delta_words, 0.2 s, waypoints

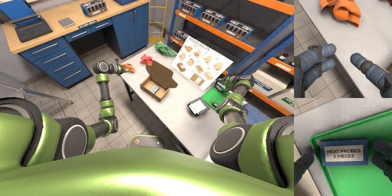R 673 767 494, 11 99 13, 43 8 -90, 82, tips 0 -50 146, 12 50 147, -12 48 146. L -195 618 549, 3 81 58, 100 -4 1, 20, tips 0 19 146, 12 -18 147, -12 -18 147. Base. Camera 798, 0 89 45, 100 0 0

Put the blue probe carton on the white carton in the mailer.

R right 3 down 7 near 6 tipaway 0 close 6t500505500i500496500m500496500 L right 0 tipaway 0t500500500i500500500m500500500 B500500500
